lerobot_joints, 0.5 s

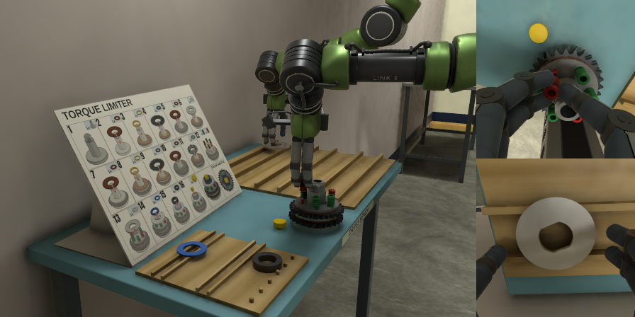R joints 1 22 55 -41 -78 -84, 583 -302 56, 0 0 -100, -3 100 0, 95, tips 0 -57 145, 12 56 147, -12 56 147. L joints 12 -25 114 40 -89 88, 306 198 102, 0 0 -100, 20 -98 0, 3, tips 0 10 145, 12 -10 146, -12 -10 147. Torso joints 838. Base. Camera 14 1018 392, 46 -85 -28, -88 -47 0
{"right_j1.pos": 1.3, "right_j2.pos": 21.9, "right_j3.pos": 54.8, "right_j4.pos": -40.8, "right_j5.pos": -77.9, "right_j6.pos": -83.6, "right_grip.pos": 76, "right_thumb_x.pos": 0.0, "right_thumb_y.pos": -56.5, "right_thumb_z.pos": 145.2, "right_index_x.pos": 11.5, "right_index_y.pos": 55.7, "right_index_z.pos": 146.6, "right_middle_x.pos": -11.5, "right_middle_y.pos": 55.9, "right_middle_z.pos": 146.6, "left_j1.pos": 12.5, "left_j2.pos": -25.3, "left_j3.pos": 113.5, "left_j4.pos": 40.0, "left_j5.pos": -89.1, "left_j6.pos": 88.1, "left_grip.pos": 2, "left_thumb_x.pos": 0.0, "left_thumb_y.pos": 10.2, "left_thumb_z.pos": 145.2, "left_index_x.pos": 11.5, "left_index_y.pos": -10.1, "left_index_z.pos": 146.3, "left_middle_x.pos": -11.5, "left_middle_y.pos": -9.5, "left_middle_z.pos": 146.5, "t1.pos": 837.6, "forward.pos": 0.0, "left.pos": 0.0, "turn_left.pos": 0.0}

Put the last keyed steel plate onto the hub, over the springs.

{"right_j1.pos": 1.4, "right_j2.pos": 23.1, "right_j3.pos": 50.2, "right_j4.pos": -41.3, "right_j5.pos": -75.2, "right_j6.pos": -81.3, "right_grip.pos": 75, "right_thumb_x.pos": 0.0, "right_thumb_y.pos": -57.4, "right_thumb_z.pos": 145.1, "right_index_x.pos": 11.5, "right_index_y.pos": 55.4, "right_index_z.pos": 146.7, "right_middle_x.pos": -11.5, "right_middle_y.pos": 56.3, "right_middle_z.pos": 146.7, "left_j1.pos": 11.6, "left_j2.pos": -24.5, "left_j3.pos": 111.4, "left_j4.pos": 39.5, "left_j5.pos": -87.7, "left_j6.pos": 88.0, "left_grip.pos": 0, "left_thumb_x.pos": 0.0, "left_thumb_y.pos": 2.8, "left_thumb_z.pos": 142.8, "left_index_x.pos": 11.5, "left_index_y.pos": -3.7, "left_index_z.pos": 143.7, "left_middle_x.pos": -11.5, "left_middle_y.pos": -2.7, "left_middle_z.pos": 143.4, "t1.pos": 837.6, "forward.pos": 0.0, "left.pos": 0.0, "turn_left.pos": 0.0}
